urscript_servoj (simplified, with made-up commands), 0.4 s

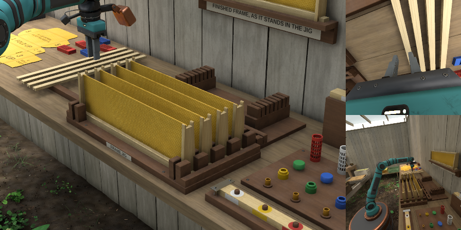R joints -13 25 71 -1 83 33, 890 186 911, 0 -1 -100, 34 94 -1, 28. Base. Camera -499 -1037 1550, 76 50 -43, 54 -84 -2
servoj([-0.2228, 0.4440, 1.2413, -0.0091, 1.4561, 0.5681])
rq_move(191)
set_base([0.000, 0.000, 0.0000])

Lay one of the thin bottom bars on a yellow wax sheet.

servoj([-0.2369, 0.4655, 1.2775, 0.0016, 1.3956, 0.5310])
set_base([0.000, 0.000, 0.0001])
